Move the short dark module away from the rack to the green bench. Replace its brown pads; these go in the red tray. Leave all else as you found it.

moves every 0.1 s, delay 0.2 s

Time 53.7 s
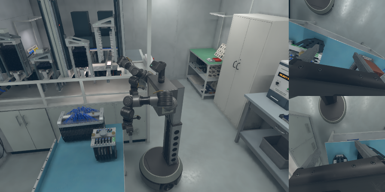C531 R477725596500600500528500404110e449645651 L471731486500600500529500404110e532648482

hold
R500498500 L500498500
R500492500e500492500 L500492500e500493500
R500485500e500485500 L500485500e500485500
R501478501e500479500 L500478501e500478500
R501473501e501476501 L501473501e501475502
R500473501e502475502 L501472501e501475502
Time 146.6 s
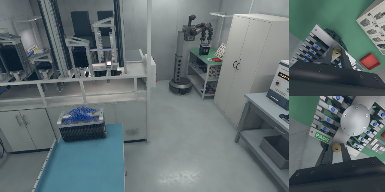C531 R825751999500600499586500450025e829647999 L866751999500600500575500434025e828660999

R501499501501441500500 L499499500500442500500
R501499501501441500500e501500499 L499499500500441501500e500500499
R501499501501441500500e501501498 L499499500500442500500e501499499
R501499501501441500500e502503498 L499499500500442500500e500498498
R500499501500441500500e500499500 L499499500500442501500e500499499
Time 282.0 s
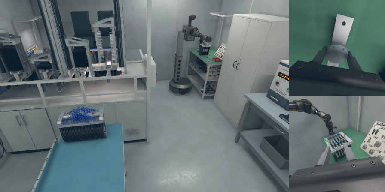C531 R838721999521530593598500478042e795687999 L845798999500600500510500401062e804687999

L499432500
L500430500
L500430499
L500431493e493460501
L500433487e496460496
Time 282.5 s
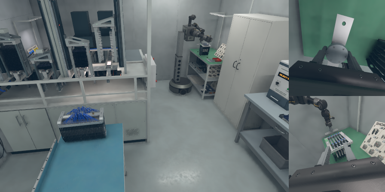C531 R837721999521530593598500478042e795687999 L846764999500600500510500401062e798665999

L501440474e502463489
L500451462
L500465451e515473476
L500477445e521475468
L500488441500500501500e525483465
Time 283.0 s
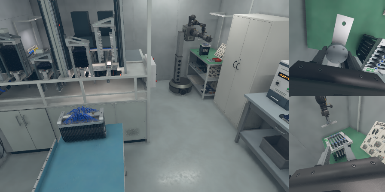C531 R837721999521530593598500478042e795687999 L846737999501600500511500401062e799648999

L500494439e526492464
L500498439e527497461
L500499441500500500500e525498460
L500498441e524498457
L499498441e522499456
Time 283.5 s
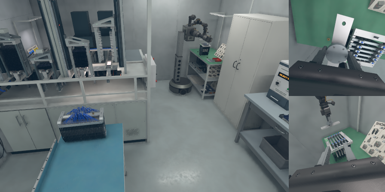C531 R838721999521530593598500478042e795687999 L846734999500600500511501401062e813643999

L499498443e519500456
L499499446e516500457
L500501455e513502462
L500505465e510504470
L500510480e507508481
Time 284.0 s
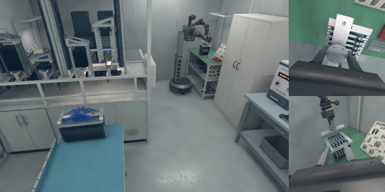C531 R838721999521529593598500478042e795686999 L846735999500600501511501401062e822644999

L499512490e505509490
L500510497e503507496
L499506499e501503499
L499502500
hold
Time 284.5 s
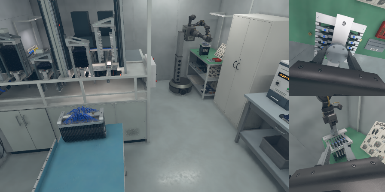C531 R838721999521530593598500478042e795687999 L846740999500600500511500401062e825647999

hold
hold
hold
hold
hold
L500502500
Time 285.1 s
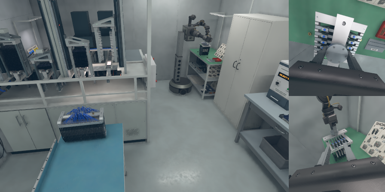C531 R838721999521530593598500478042e795687999 L846740999500600500511500401062e825647999

L501506501
L501509501
L501509501
L500508500
L499505500
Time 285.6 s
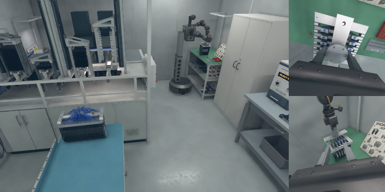C531 R838721999521530593598500478042e795687999 L846743999500600500511500401062e825650999

L499502500
hold
hold
L500502500
L500506500
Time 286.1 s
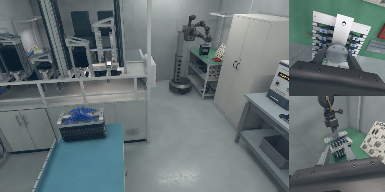C531 R838721999521530593598500478042e795687999 L846746999500600500511500401062e826651999

L499510500
L499511500
L500509500
L500505500
hold
